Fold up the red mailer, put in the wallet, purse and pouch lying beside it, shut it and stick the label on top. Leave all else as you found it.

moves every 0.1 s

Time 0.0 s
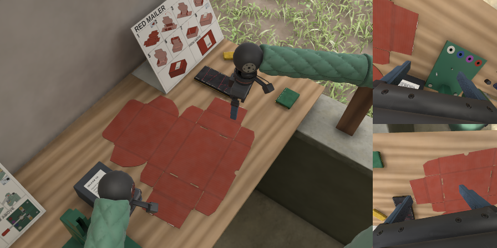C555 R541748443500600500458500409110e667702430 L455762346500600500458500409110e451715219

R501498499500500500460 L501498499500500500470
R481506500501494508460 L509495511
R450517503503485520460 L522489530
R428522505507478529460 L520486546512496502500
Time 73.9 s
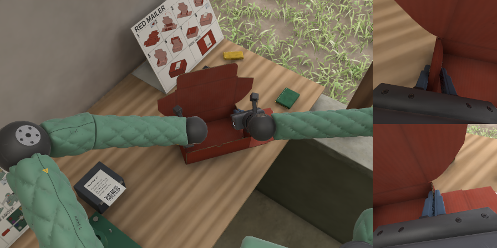C555 R543778460475560576595501531002e678720399 L490784434480586546595507529024e407675352

L496501498499499504490
L496501498498499505490
L496502498499499504490
L496502498499499501490
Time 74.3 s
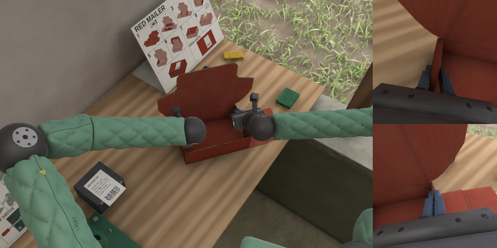C555 R543778460475560576595501531002e678720399 L490784434481586547596505529020e405676351

L496502498500499499490
L497501498501499498491
L497500498500499499492
L498500499500499500493
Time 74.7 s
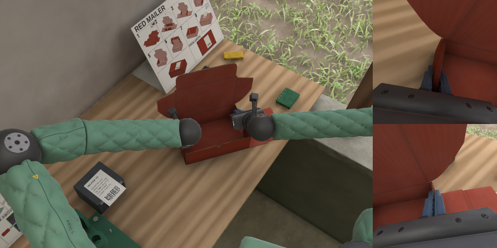C555 R543778460475560576595500531002e678720399 L489785434486587548595499530010e401678349

L500500499500500501495
L500500499500500501495
L500500499500500501495
L500502499500500501507
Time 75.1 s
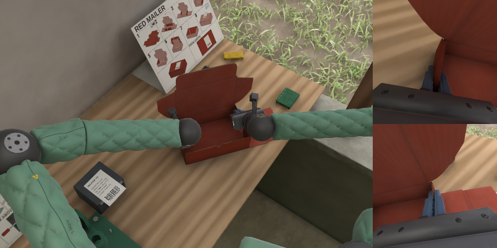C555 R543778460475560576595500531002e678720399 L489785434486587548595499530010e402678349

L500507499e505505506
L500511499
L500514499499500500507
L500518499
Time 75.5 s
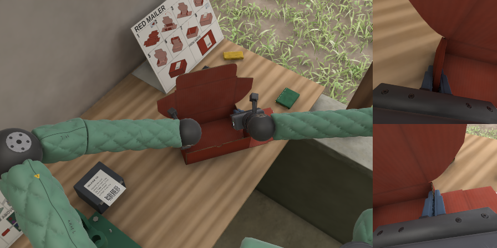C555 R543778460475560576595500531002e678720399 L489786434486587546595500530011e402678350

L500520500
L499520501
hold
L499517503506500502510
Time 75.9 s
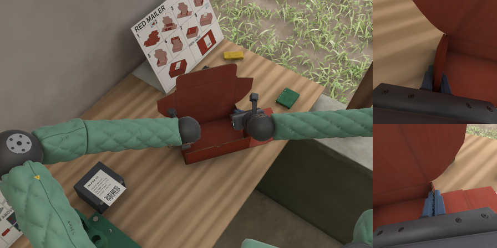C555 R543778460475560576595500531002e678720399 L489787433487590542595500530011e402679350

L499517503507500503504
hold
hold
hold
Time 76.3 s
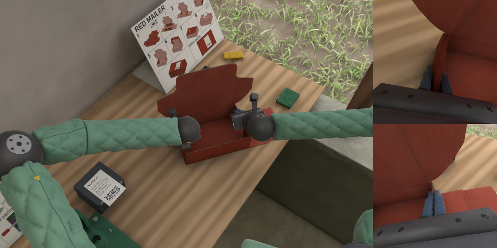C555 R543778460475560576595500531002e678720399 L490788433488590542596499529015e402680350

hold
hold
hold
L497510503508499504486
L497505503
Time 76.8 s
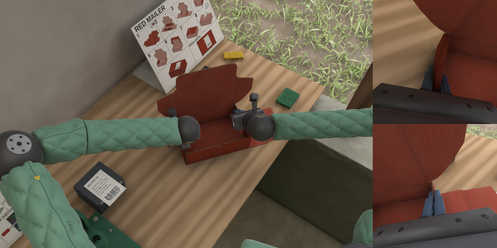C555 R543778460475560576595500531002e678720399 L490788433488590541596500530010e402680350

L498500503508499505500e507499505
L498495503508500507500
L499494503507500508500
L499495502507499508500
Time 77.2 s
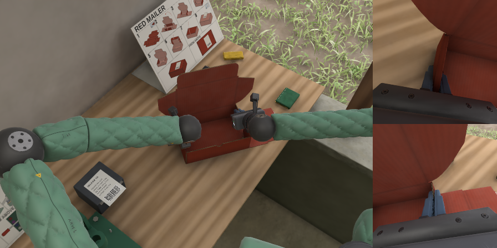C555 R543778460476560576595501530002e679720399 L490787433486590541596502528010e403678350

L499498501508498503500
L498499500509498498500
hold
L499497501507499502500
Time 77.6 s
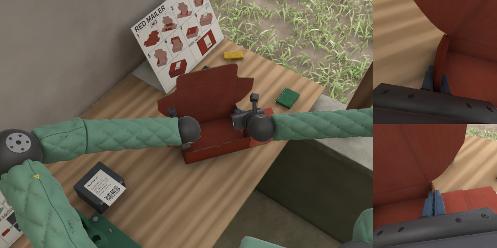C555 R543778460476560576595500530002e678720399 L489787433487589543596500529009e402679350

hold
hold
hold
L499502501506499502507
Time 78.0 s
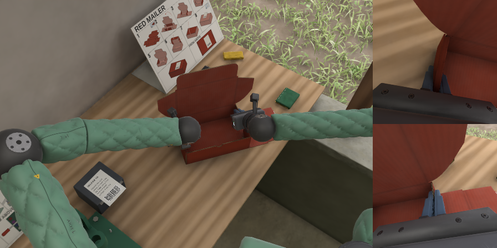C555 R543778460475559577595500530002e679720399 L489787433487589543596500529009e402679350

L499506501
L499509501e504508506
L499512500e505510507
L499516500506499502507e505512508
